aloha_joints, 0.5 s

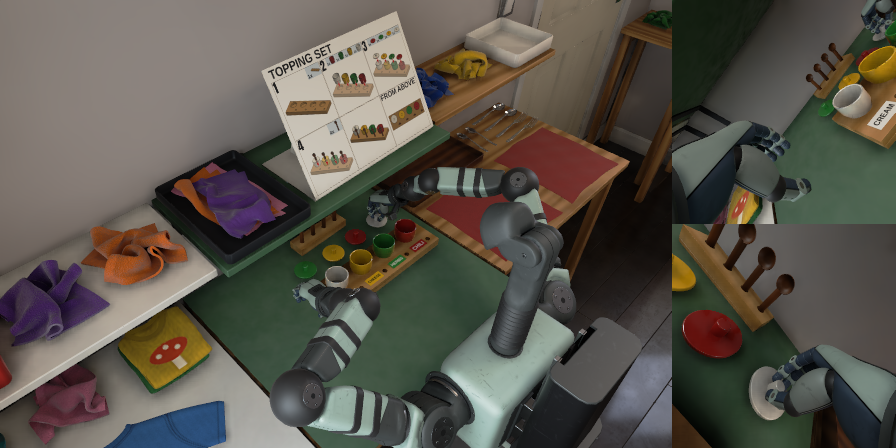R joints 127 36 44 86 39 -1 -42, 642 -247 24, 10 1 -99, 99 8 10, 9, tips 13 28 104, 18 50 105, 3 49 105, -10 45 102. L joints 149 48 70 136 72 7 -7, 447 169 134, 25 -3 -97, -96 9 -26, 45, tips 13 -11 105, 18 -68 105, 3 -68 105, -10 -69 102. Torso joints 503. Base. Camera -198 677 1165, 54 -49 -69, -68 -74 -1
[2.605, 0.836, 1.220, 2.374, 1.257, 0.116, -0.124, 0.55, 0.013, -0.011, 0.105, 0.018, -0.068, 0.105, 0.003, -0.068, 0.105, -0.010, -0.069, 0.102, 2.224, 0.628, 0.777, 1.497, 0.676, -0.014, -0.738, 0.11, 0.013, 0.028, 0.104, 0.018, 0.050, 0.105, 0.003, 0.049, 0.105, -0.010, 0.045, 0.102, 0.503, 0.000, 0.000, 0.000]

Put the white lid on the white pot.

[2.606, 0.837, 1.220, 2.375, 1.257, 0.116, -0.123, 0.55, 0.013, -0.010, 0.104, 0.018, -0.068, 0.105, 0.003, -0.069, 0.105, -0.010, -0.069, 0.102, 2.250, 0.649, 0.779, 1.539, 0.669, 0.023, -0.730, 0.00, 0.014, 0.039, 0.101, 0.018, 0.043, 0.103, 0.003, 0.044, 0.104, -0.010, 0.043, 0.102, 0.503, 0.000, 0.000, 0.000]
